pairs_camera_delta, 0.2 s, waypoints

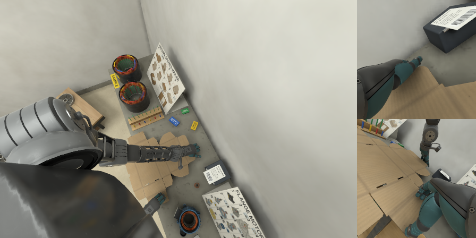R -139 498 924, 13 25 96, 71 -70 9, 80, tips 14 -1 124, 21 94 125, 4 94 125, -12 95 122. L 78 236 1039, 0 36 93, -91 38 -15, 0, tips 65 -96 80, 23 -81 105, 4 -85 112, -13 -78 106. Base. Head 55 69. Camera 1061, 0 -36 -93

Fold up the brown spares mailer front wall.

R: position x=+1 y=+2 z=+1 rotation rx=+0.3 ry=+0.2 rz=+0.0 grip=-1 thumb thumb_x=+3 thumb_y=+1 thumb_z=+1 index index_x=+0 index_y=+0 index_z=+0 middle middle_x=+0 middle_y=+1 middle_z=+1 ring ring_x=+0 ring_y=+0 ring_z=+0 | L: position x=-18 y=+5 z=-7 thumb thumb_x=+0 thumb_y=+0 thumb_z=+0 index index_x=+0 index_y=+0 index_z=+0 middle middle_x=+0 middle_y=+0 middle_z=+0 ring ring_x=+0 ring_y=-1 ring_z=+0 | base forward=+0 left=+0 turn_left=+0.0
